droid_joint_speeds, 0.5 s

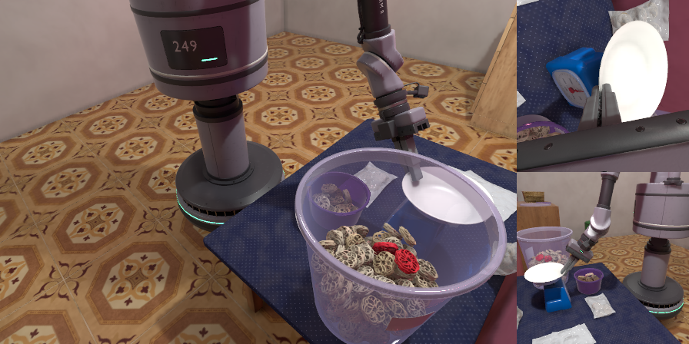R joints -64 89 76 -135 31 58, 370 489 174, 53 29 -80, 67 44 60, 2. Torso joints 60. Camera 899 174 654, -76 -5 -65, -1 100 -7

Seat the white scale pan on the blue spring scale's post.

[0.01, 0.02, 0.02, -0.19, 0.04, 0.18, 1.00, 0.000]
